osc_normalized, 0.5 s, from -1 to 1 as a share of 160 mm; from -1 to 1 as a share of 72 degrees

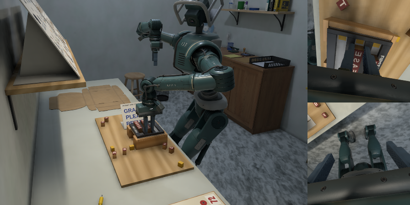R 272 -50 290, 0 0 -100, 0 -100 0, 110. L 330 413 89, 0 0 -100, 95 30 0, 19. Base. Camera 386 1398 628, -7 -92 -39, -100 7 1

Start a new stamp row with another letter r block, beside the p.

[0.000, 0.000, 0.000, 0.000, 0.000, 0.000, -1.00, 0.000, 0.000, 0.026, 0.000, 0.000, 0.000, 0.39, 0.000, 0.000, 0.000]
